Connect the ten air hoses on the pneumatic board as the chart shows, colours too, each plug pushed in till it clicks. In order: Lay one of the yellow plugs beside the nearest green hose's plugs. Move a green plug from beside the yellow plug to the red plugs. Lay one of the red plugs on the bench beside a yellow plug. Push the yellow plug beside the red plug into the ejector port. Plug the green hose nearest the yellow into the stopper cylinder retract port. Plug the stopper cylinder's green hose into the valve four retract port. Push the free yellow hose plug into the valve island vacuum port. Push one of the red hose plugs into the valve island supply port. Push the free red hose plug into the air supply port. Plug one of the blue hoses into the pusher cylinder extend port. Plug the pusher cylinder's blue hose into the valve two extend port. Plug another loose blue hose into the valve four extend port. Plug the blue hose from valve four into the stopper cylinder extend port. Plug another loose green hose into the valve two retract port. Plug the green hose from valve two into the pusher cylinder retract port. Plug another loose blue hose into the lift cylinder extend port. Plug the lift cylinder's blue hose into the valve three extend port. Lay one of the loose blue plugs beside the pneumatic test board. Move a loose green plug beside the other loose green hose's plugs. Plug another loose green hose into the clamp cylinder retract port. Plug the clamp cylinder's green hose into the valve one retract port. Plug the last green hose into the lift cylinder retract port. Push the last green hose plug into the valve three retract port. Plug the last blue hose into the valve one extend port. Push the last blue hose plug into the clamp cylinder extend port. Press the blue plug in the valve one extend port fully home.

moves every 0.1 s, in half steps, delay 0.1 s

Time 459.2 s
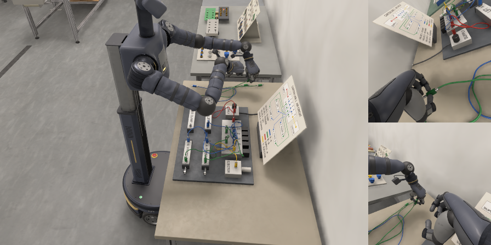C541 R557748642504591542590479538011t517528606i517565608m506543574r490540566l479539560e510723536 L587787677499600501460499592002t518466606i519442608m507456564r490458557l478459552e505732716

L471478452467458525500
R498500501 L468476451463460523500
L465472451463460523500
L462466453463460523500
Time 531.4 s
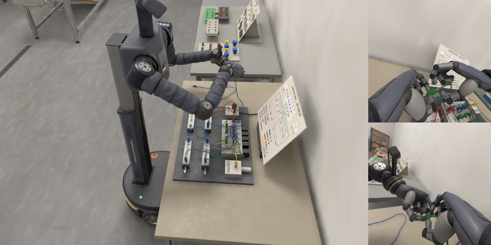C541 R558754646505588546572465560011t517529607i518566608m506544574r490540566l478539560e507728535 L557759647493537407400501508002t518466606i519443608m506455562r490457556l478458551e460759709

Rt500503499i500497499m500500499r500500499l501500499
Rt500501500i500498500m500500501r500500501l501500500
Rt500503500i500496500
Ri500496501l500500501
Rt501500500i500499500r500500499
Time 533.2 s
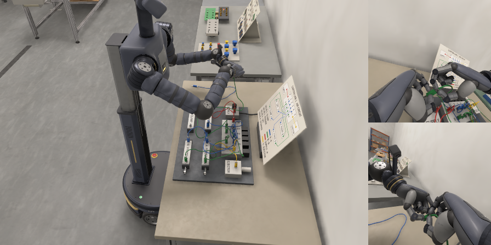C541 R557755647505588547572465560000t518536605i519555607m506544570r490540562l479540556e507728535 L557759647493537407400500508002t518466606i519443608m506455562r490457556l478458551e460759709

Rt501505498i501495498m500500497l500500498
Rt501506498m500500497r500501497l500500498
Ri501494497m500500497l500501498
Rt500507497m500500497r500501498l500501498 Lt501496498i501505497
Rm500501498r499501498 Lt500501500i500501500
Lt500502500i500499500
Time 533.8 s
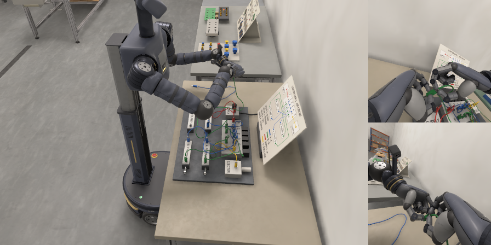C541 R557755647505588547572465560000t518536606i519555607m506544565r490541558l478541552e507728535 L557759647493537407400500508002t518466606i519443608m506455562r490457556l478458551e460759709

Lt500503500i500497500
Rm500501499r500502499l500501499 Lt500504500i500495500
Lt500505500i499492500m500501503r500501502l500501501
Lt500502500m500501506r500500504l500502504
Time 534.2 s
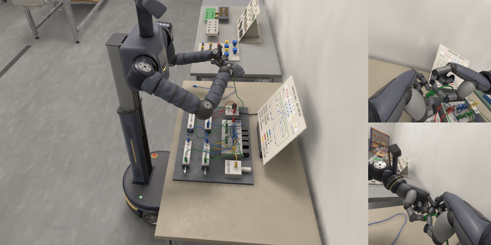C541 R557756647505588547572465560000t518537606i519555607m506545563r490543556l478542551e507728535 L557759647493537407400501508009t518470607i519439608m506455562r490457556l478458551e460759709

Lr500501504l500501503
L500498507t499500500i499498500m500500506r500503504l501502503
L502492519m500500506r500502504l501502503
L503484540m500501505r500501505l501501503
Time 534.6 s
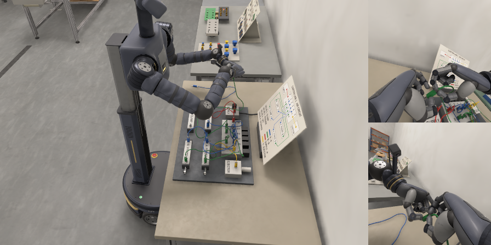C541 R557755647505588547572465560000t518537606i519555607m506546563r490543556l478542551e507728535 L557759648493537407400501508012t517472606i518434608m506456570r490460561l478461555e460759710

L504474568r500499503
R496500488 L491492577508492504500m500500501r500500502l501500502
R492500466496502501500 L470532573521480514500r500500501
R487500437492504503500 L452562559530470523500l500500501
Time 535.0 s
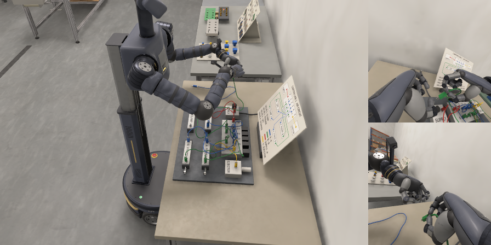C541 R557756646505588547572465560000t518537606i519555607m506546563r490543556l478542551e507728534 L557756660495539408400499505013t517472606i517433608m506457574r490459565l479461558e458755715

R480500407490506503500 L445572550532466526500l500499501
R477504387487506502500 L440574543531464527500e421480505
R475506378485504504500 L435574544529462528500e419492486
R476506375485504507500 L428568544529458525500e415500467
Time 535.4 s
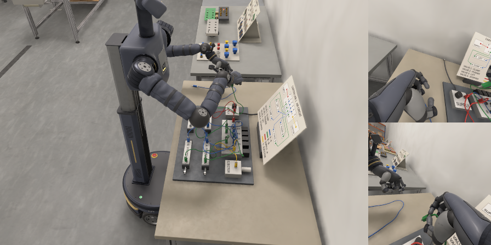C541 R554756627505592539575470559000t518537606i519555607m506546563r490543556l478542551e502726520 L546771672507559420404482479013t517472606i517433608m506456574r490460566l479461560e441749720

R476506375485506507500 L423558544529456521500e409506446
R473504375484504505500 L417548543527454519500
R472506373484504505500 L413538541528452517500
R474506374484504505500e435454424 L410528541532454516500
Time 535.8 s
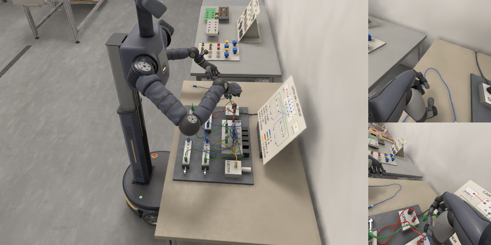C541 R547758596503596527579481559000t518537606i519555607m506546563r490543556l478542551e491719500 L528786684521578441423475441013t517472606i517433608m506456574r490460566l479461560e421750710

R477506374484504505500e432452431 L409520539536458518500e425496414
R478522381486504505500 L409514539537460519500e438480444
R477550394486504505500 L409510539540460520500e449466479
R484574419488502504500 L419520536537466519500e464466499
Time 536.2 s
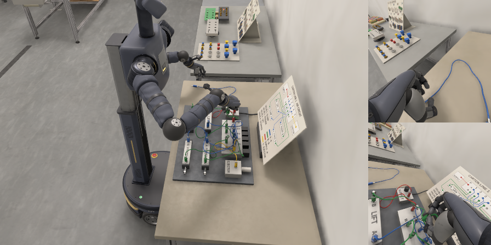C541 R542762569501599517581490558000t518537606i519555607m506546563r490543556l478542551e476711485 L508790694524593471449487415013t517472606i517433608m506456574r490460566l479461560e404748693

R491590452 L436540528528472517500e482478506
R496588478497500502500 L457554520520480513500e496494505
R500570493 L480552510510490507500e503504498
R500542497 L494536502
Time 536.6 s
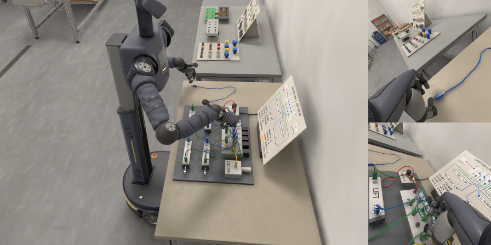C541 R540780560499599513581494558000t518537606i519555607m506546563r490543556l478542551e468714482 L496799701518598494466500406013t517472606i517433608m506456574r490460566l479461560e399743694

L497516500
R500502500 L497502500501500502500
hold
L502500499
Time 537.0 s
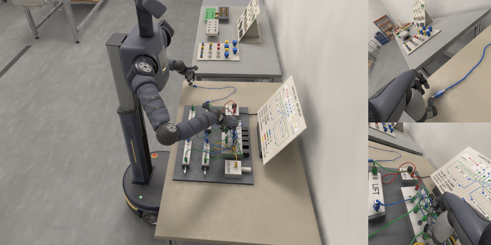C541 R540783560499599512582494558000t518537606i519555607m506546563r490543556l478542551e469716483 L495802701517598495467501406013t517472606i517433608m506456574r490460566l479461560e399743693

hold
hold
hold
hold
R498512501491500492500 L510516497498496501500
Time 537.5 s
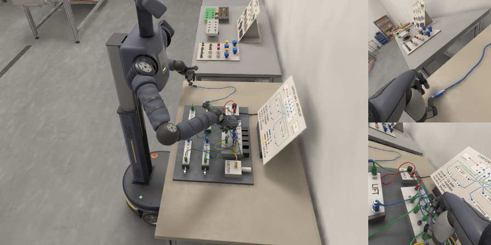C541 R540783560499599512582494558000t518537606i519555607m506546563r490543556l478542551e469716483 L495802701517598495467500406013t517472606i517433608m506456574r490460566l479461560e400744693

R498524504485502487500 L520532493497494500500e527524502
R498522504488502491500 L516534495e522516509
R500514503 L506528501e511508504
R500512500 L498520501e505502506
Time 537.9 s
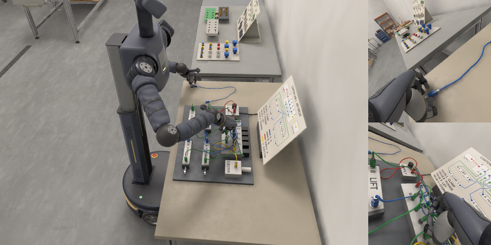C541 R540787560505600505582493557000t518537606i519555607m506546563r490543556l478542551e468719484 L498807700517598494469499405013t517472606i517433608m506456574r490460566l479461560e403747693

R499512498 L499510498e505498514
R500510500 L500504500e504496512
R500512503 Le504498505
R498514501
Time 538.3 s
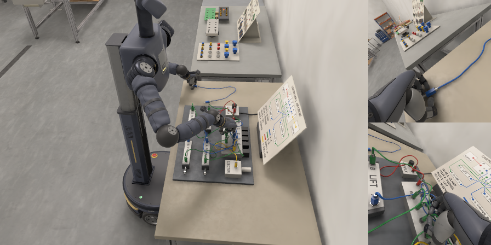C541 R540789560505600505582493557000t518537606i519555607m506546563r490543556l478542551e468720484 L498810700517598494470499405013t517472606i517433608m506456574r490460566l479461560e404747695

R499516498
hold
hold
hold
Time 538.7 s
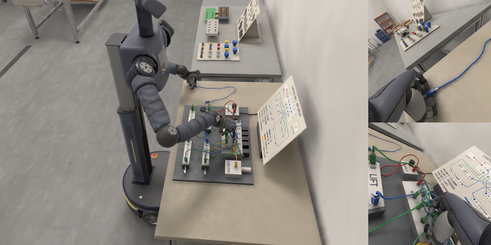C541 R540790560506600505582493557000t517537605i519555607m506546563r490543556l478542551e468721485 L498810700517598494469499405013t517472606i517433608m506456574r490460566l479461560e404747695

R498516497t501508497i501492496 Lt501495500i501506500
R498522497
R496526495 Li500506500
R495530494 L502500499i500506500
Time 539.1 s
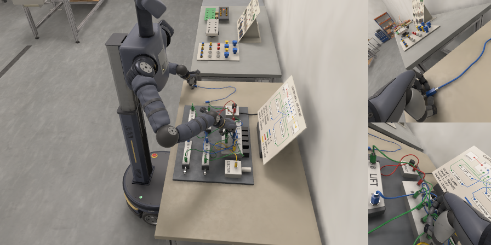C541 R540791560506600505581492557000t517537605i519556607m506546563r490543556l478542551e468721485 L498810700517598494469499405009t517470607i518436608m506456574r490460566l479461560e404747695

R495534494 Lt500499500i501506500
R495536494 Lt499501500i500501499
R494530495 Lt500499498i501503497l500500499
R494532495 Lt501495497i501505496m500500497r500500497l500500497
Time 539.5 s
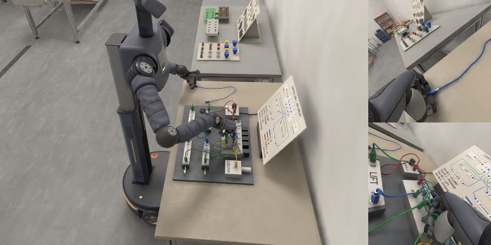C541 R540792560507600505581491558000t517537604i519556606m506546563r490543556l478542551e468722485 L498810700517598494469499405004t518468607i518442609m506456574r490460566l479461560e404747695

Lt501492496i501507496l501500497
R496530495 Li501506497m500500497r500500497
Lt500492497i501508497m500500497r500500497l501499497
R498530497 Lm500500497
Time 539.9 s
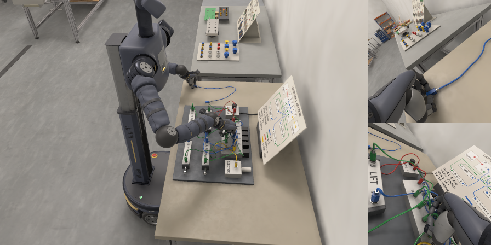C541 R540792560507600505581491557000t517537604i519556606m506546563r490543556l478542551e468722485 L498810700517598494469499405002t518467605i519443607m506456571r490460563l479461557e404747695

L504492499t501493497m500500497r500500497l500500498
R496530498 L504484499m500500497r500499497l500500498
R496520498 L503474500
R497512500 L503466500m500500497r500499497l500499498
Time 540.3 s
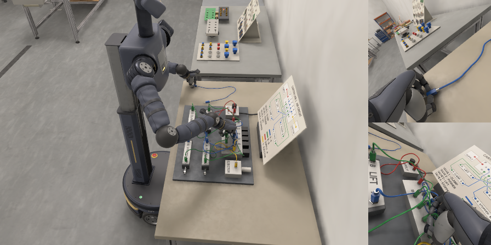C541 R540792560507600505581491557000t517537603i519556606m506546563r490543556l478542551e468722485 L498809700517598494469499405002t518466606i518443608m506456567r490459559l479460554e404747695

R497504500 L502462499
R498498501 L502466499e500494510
L502478499t501492496m500499498r500499499l500499499e502498509
L500490500e502498503
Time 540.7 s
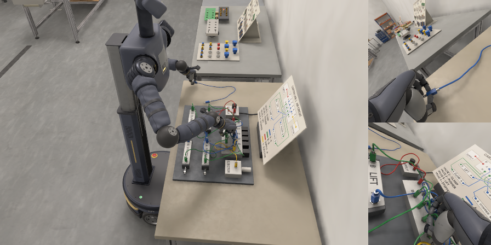C541 R540792560505600505582493557000t517537605i519555607m506546563r490543556l478542551e468722485 L498801700517598494469499405002t518466606i518443608m506456564r490459557l478459552e403745697

hold
hold
hold
hold
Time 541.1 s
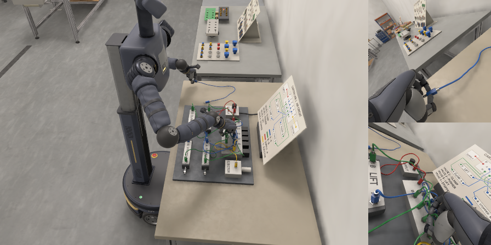C541 R540792560505600505582493557000t517537605i519555608m506546563r490543556l478542551e468722485 L498800700517598494469499405002t518466606i518443608m506455563r490458556l478458551e403745697

hold
Rt501506497i501494496m500499501r500499501l500500501 L506480498497502500500
R500500500t501503499i500498498m500499504r500498503l501498502 L516458495494506499500
R500496500t500491501i499511500m500499508r500499505l501497507 L539450488483518498500e525496543
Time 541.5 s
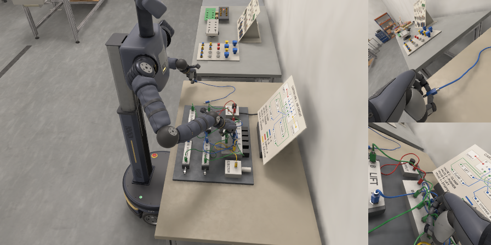C541 R540792560505600505582493557000t517537605i519555608m506545563r490543556l478542551e468722485 L499798700517598493469499405002t518466606i518443608m506455563r490458556l478458551e403745698

R500492500t500492501i499505500m500499509r500498506l501498507 L563458477471528495500e545496566
R501486502t500488501i498513501m500499507r500499504 L581474471462536496500
R501482502t499486501i498520499m500499505l500500502 L590488469457538500500
R502478499t498484508i497532510m500500503r500500502l500500502 L595494463454538500500
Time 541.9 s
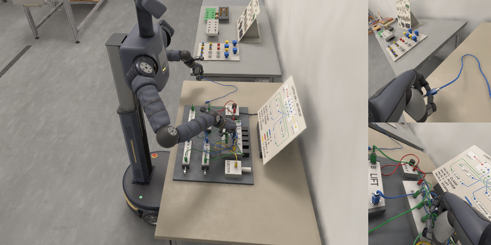C541 R540791560505600505582493557008t517530606i518562608m507544572r490541562l479539558e468721485 L508790695517596476455486412002t518466606i518443608m506455563r490458556l478458551e413745710

R502474499t498483514i498519515m500501501r500500502l500500501 L597494456456538498500
R500470500t499487514i500505512m500501499r500500502 L593486447458538494500e597502545
R500466500i501498506r500500502 L588478441458538491500e591504531
R499460498 L578470433459534483500e572512508
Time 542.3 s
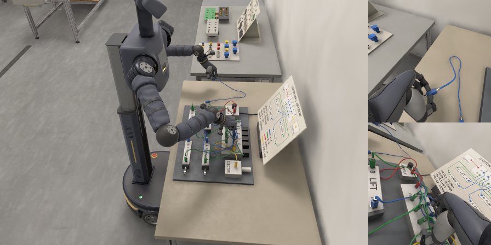C541 R540785560505600505582493557044t515508620i515591622m506544575r490541565l478539560e468719484 L531787684504580440430459441002t518466606i518443608m506455563r490458556l478458551e434746721

R500456497t500499501i500500501 L566460428462532473500
R500452500 L553452424465528467500
R501452504t500499500 L549446425468526461500
R505456526504502502500 L546446428469526459500
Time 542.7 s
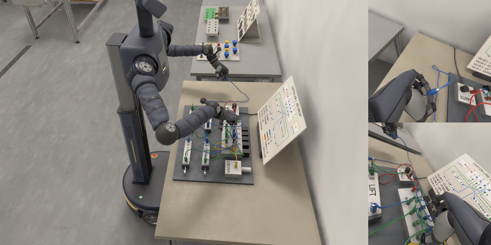C541 R540775560505600505582493557046t515505623i515589624m507544574r490541566l478539560e468714482 L545778668498560420412461473002t518466606i518443608m506455563r490458556l478458551e447749721

R511462547508504501500 L542446433467526460500
R515464559511504502500e540502520 L535452441467522463500
R515466566511504502500t500501498i500497495 L531458449470520467500
R520470585515506503500t501507492i501488483 L523468460479516476500
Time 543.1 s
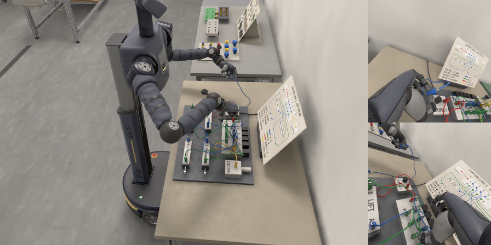C541 R542766569505599510583491555047t515505623i515589624m507544574r490541566l478539560e474714484 L554765653496540409401485497002t518466606i518443608m506455563r490458556l478458551e454756715

R523472606518506504500t501511484 L515478473485512484500
R524474617520506503500t501511486i501491490 L506490488
R525474619521508501500t500510491i501490498
R525472619521508501500t500509497i501489500e559530578 L498500501499500498500
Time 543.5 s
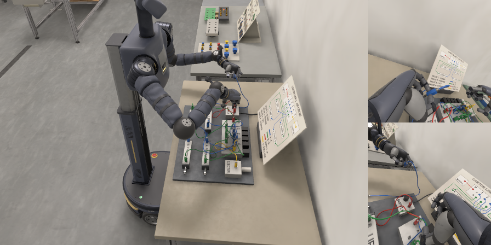C541 R546761587503598520585487551031t517514612i516577608m507544574r490541566l478539560e487720496 L558760646492530405400498508002t518466606i518443608m506455563r490458556l478458551e460760709

R525472619521508501500t501510499i501495500e556526583
R526474616521506501500t500502500e548526586
R524476615522506499500t500499500i500498499m500500499r500500499l501500499e539528588
R523476606520506500500t501500500i500498500m500499500r500499500l501500500
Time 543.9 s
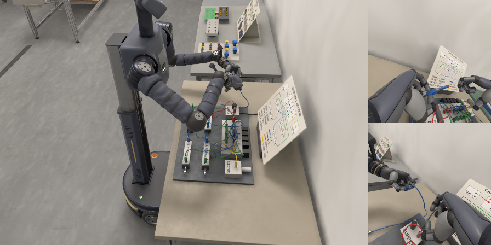C541 R551755614502594535588481543015t517526606i517567608m507544574r490541566l478539560e499726514 L558759646492530405400499508002t518466606i518443608m506455563r490458556l478458551e460760708

R519478594517506499500t501503500
R514484572513504498500t500501500m500500501r500500501
R511490547509502498500t500503499i501496499m500500499r500501499l500500499
R505494524t500502500i499500500m500501500r500501500l499500500
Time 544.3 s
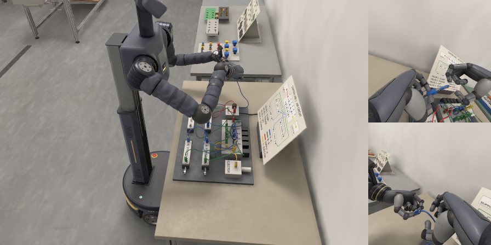C541 R557749638504588548590476537013t517526607i518566608m507543574r490540566l479539559e505730531 L558760647492530405400499508002t518466606i518443608m506455563r490458556l478458551e460760708

Rt500503499i500498499l500500499
R499500498502500499500t500501500i500502500m500500501r500500501l500500501
hold
Rt500499501
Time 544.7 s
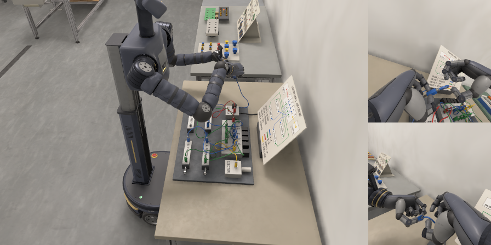C541 R557748641504587550590475536010t517529606i518564607m507544574r490541566l479539559e505731534 L558760647492530405400499508002t518466606i518443608m506455563r490458556l478458551e460760708

hold
hold
R501502502499494496500
R502506506500486493500
R503512510500476487500 Lt500492495i501507497r499499499
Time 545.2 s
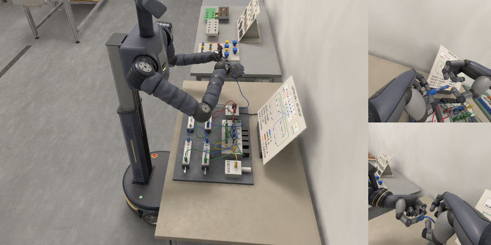C541 R557749641505586550589473537011t517528607i518566607m507543575r490541566l479539560e505731534 L558759647492530405400499508002t518466606i518443608m506455563r490458556l478458551e460760708

R504516515502472483500
R502518516502474483500
R501520514502478489500
R501516512502486493500e508486501 L500500500
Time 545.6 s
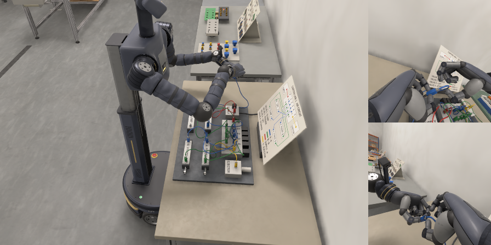C541 R558752644505586551577464553011t517528607i518566607m507543575r490541566l479539560e506729533 L558760646492530405400499508002t518466606i518442608m506455563r490457556l478458551e460760708

R500512507t500504500i500497501
R498506504t500502499i500499500m500500499r500500499l500500499
R497504500500500500500t500505498i500497499m500500497r500500498l500500498
Rt500499500i500499500m499500500r500499500l501500500
